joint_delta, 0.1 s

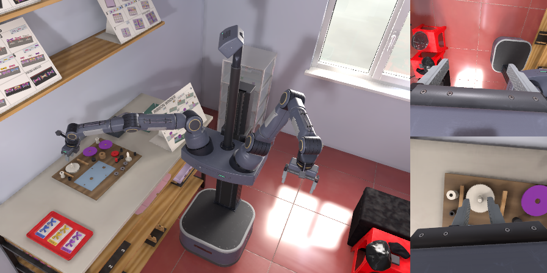R joints 39 66 -52 25 28 62 24, 474 -770 109, 6 -34 -94, -99 -17 0, 32. L joints 28 1 2 79 -18 91 -28, 342 463 407, 0 0 -100, 0 -100 0, 110. Torso joints 536. Base. Camera 1375 497 1441, -70 -32 -64, -45 89 4

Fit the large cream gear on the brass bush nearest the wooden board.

R507512504498501488500500 B500500500
